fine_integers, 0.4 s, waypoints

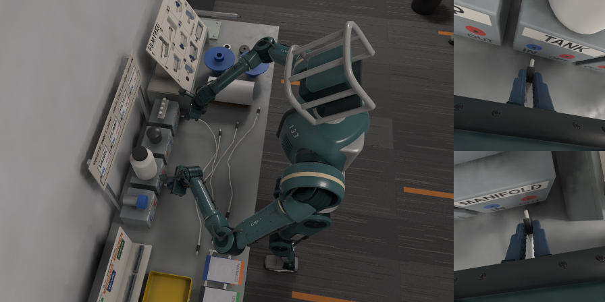R 553 -245 56, 45 -3 -89, 1 -100 4, 12. L 548 97 55, 51 -10 -86, 0 -99 12, 12. Base. Camera 212 713 1532, 8 -48 -87, -99 -16 0
55252,-24460,5612,30253,305,7170,1225,54780,9695,5476,29184,525,7941,1225,0,0,0

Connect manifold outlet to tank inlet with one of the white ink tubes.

57161,-25232,5379,30250,299,7187,0,56944,9893,5506,29202,653,7954,0,-12,-9,0
